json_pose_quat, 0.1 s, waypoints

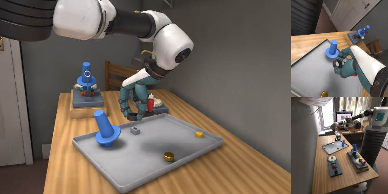R 334 -540 122, 0 0 -100, 29 96 0, 26, tips 15 26 124, 24 67 125, 7 67 125, -10 42 56, -22 42 51. Base. Camera -199 -800 354, 88 38 -29, 40 -91 4
{"arm": {"position": [0.334, -0.540, 0.122], "rotation": [0.002, -0.145, -0.989, -0.001], "gripper": 0.026, "thumb": [0.015, 0.026, 0.124], "index": [0.024, 0.067, 0.125], "middle": [0.007, 0.067, 0.125], "ring": [-0.010, 0.042, 0.056], "little": [-0.022, 0.042, 0.051]}, "base": [0.000, 0.000, 0.000]}

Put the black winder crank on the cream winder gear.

{"arm": {"position": [0.369, -0.532, 0.148], "rotation": [-0.001, -0.286, -0.958, -0.001], "gripper": 0.012, "thumb": [0.019, 0.058, 0.111], "index": [0.021, 0.049, 0.119], "middle": [0.006, 0.051, 0.118], "ring": [-0.011, 0.043, 0.056], "little": [-0.021, 0.041, 0.052]}, "base": [0.001, 0.000, 0.000]}
